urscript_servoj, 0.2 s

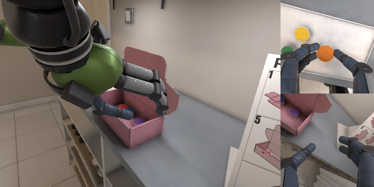R joints 5 -24 137 26 -96 37, 428 -199 173, 75 -5 -66, 44 -71 55, 50, tips 0 -34 145, 12 33 147, -12 33 146. L joints 24 14 85 42 -98 77, 570 356 62, 20 3 -98, 16 -99 0, 30, tips 0 21 145, 12 -24 147, -12 -27 147. Torso joints 747. Base. Camera 277 -385 313, 56 71 -42, 80 -60 5
servoj([0.0802, -0.4223, 2.3956, 0.4527, -1.6727, 0.6515]) # right
rq_move(154) # right
set_thumb([0.000, -0.034, 0.145]) # right
set_index([0.012, 0.033, 0.147]) # right
set_middle([-0.012, 0.033, 0.146]) # right
servoj([0.4276, 0.2499, 1.4784, 0.7298, -1.7022, 1.3407]) # left
rq_move(194) # left
set_thumb([0.000, 0.021, 0.145]) # left
set_index([0.012, -0.024, 0.147]) # left
set_middle([-0.012, -0.027, 0.147]) # left
set_torso([0.747])
set_base([0.000, 0.000, 0.0000])

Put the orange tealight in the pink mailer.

servoj([0.4270, 0.2577, 1.5367, 0.7372, -1.7525, 1.3874]) # left
rq_move(224) # left
set_thumb([0.000, 0.013, 0.143]) # left
set_index([0.012, -0.017, 0.145]) # left
set_middle([-0.012, -0.020, 0.146]) # left
